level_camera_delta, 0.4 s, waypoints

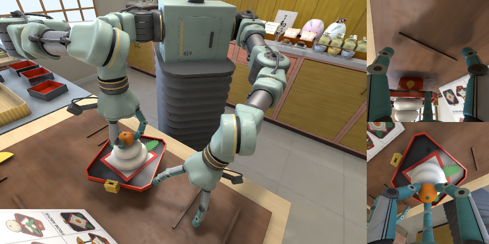R -139 350 353, 0 100 0, 11 0 99, 34, tips 0 -25 146, 20 13 146, -22 12 146. L 26 454 264, -37 93 3, 38 19 -91, 142, tips 0 82 147, 71 -41 147, -70 -40 147. Base. Camera 515, 3 63 78, 100 -5 0

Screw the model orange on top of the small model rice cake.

R500501500500433501485t500525488i472481481m530484481 L499501500500500500500t500500500m499499499 B500500500
